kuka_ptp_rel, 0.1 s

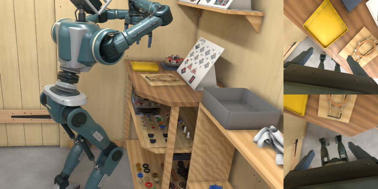R joints 124 24 -88 103 -56 98 -98, 349 -48 1124, 0 0 -100, 0 -100 0, 110. L joints 109 13 -102 55 -70 95 -139, 577 94 1037, 0 0 -100, 0 -100 0, 110. Torso joints 340. Base. Camera -759 -1324 1388, 65 68 -35, 74 -67 7

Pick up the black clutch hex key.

R: PTP_REL {A1 0.02, A2 -0.06, A3 0.00, A4 -0.02, A5 0.01, A6 0.00, A7 0.03}
L: PTP_REL {A1 0.01, A2 0.07, A3 0.01, A4 0.09, A5 0.00, A6 -0.02, A7 0.02}
SET_base({forward -2.2, left -5.5, turn_left 0.58})
